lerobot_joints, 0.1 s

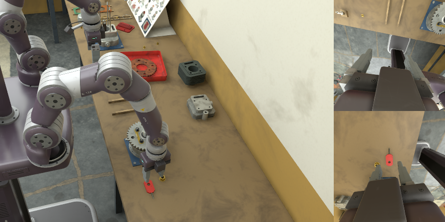R joints 13 20 38 100 2 22 65, 391 -264 113, 0 2 -100, -99 -16 0, 46. L joints 8 -19 22 126 0 50 -8, 284 220 312, 1 1 -100, -1 -100 -1, 94. Torso joints 798. Base. Camera 88 -1007 1199, 29 66 -69, 94 -32 9
{"right_j1.pos": 13.2, "right_j2.pos": 20.1, "right_j3.pos": 37.7, "right_j4.pos": 100.4, "right_j5.pos": 2.2, "right_j6.pos": 22.0, "right_j7.pos": 65.5, "right_grip.pos": 49, "left_j1.pos": 7.8, "left_j2.pos": -18.7, "left_j3.pos": 21.7, "left_j4.pos": 126.1, "left_j5.pos": -0.3, "left_j6.pos": 50.4, "left_j7.pos": -8.0, "left_grip.pos": 100, "t1.pos": 798.1, "forward.pos": 0.0, "left.pos": 0.0, "turn_left.pos": 0.0}

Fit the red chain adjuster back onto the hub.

{"right_j1.pos": 13.0, "right_j2.pos": 27.2, "right_j3.pos": 40.6, "right_j4.pos": 96.7, "right_j5.pos": 0.8, "right_j6.pos": 15.6, "right_j7.pos": 75.0, "right_grip.pos": 49, "left_j1.pos": 7.8, "left_j2.pos": -18.8, "left_j3.pos": 21.7, "left_j4.pos": 126.1, "left_j5.pos": -0.4, "left_j6.pos": 50.4, "left_j7.pos": -7.9, "left_grip.pos": 100, "t1.pos": 798.2, "forward.pos": 0.0, "left.pos": 0.1, "turn_left.pos": 0.0}
